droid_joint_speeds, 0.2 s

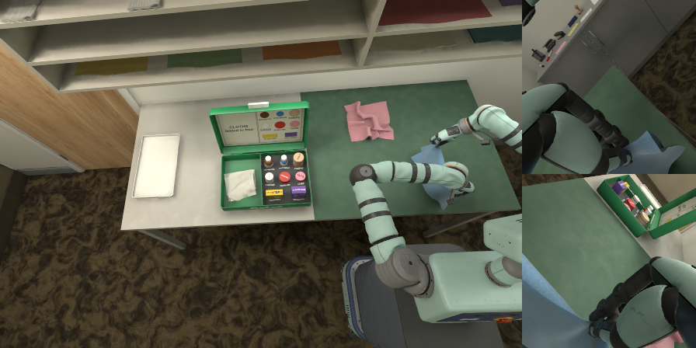R joints 85 48 -59 73 136 -84 -29, 589 -95 146, 1 2 -100, -1 100 2, 0, tips 12 29 103, 18 36 103, 3 38 102. L joints 94 34 -70 113 98 -64 28, 372 -108 146, 0 -3 -100, -1 100 -3, 0, tips 13 -27 104, 18 -37 104, 4 -36 104. Torso joints 183. Base. Camera 40 578 1209, 39 6 -92, -2 -100 -7

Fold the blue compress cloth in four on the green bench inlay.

[0.02, 0.15, 0.02, 0.29, 0.02, 0.01, 0.18, 1.00, 0.000, 0.000, 0.000, 0.000, 0.000, 0.000, 0.000, 0.000, 0.000, 0.13, 0.00, 0.02, 0.12, 0.03, -0.04, 0.22, 1.00, 0.000, 0.000, 0.000, 0.000, 0.000, 0.000, 0.000, 0.000, 0.000, 0.000, 0.000, 0.000, 0.00]
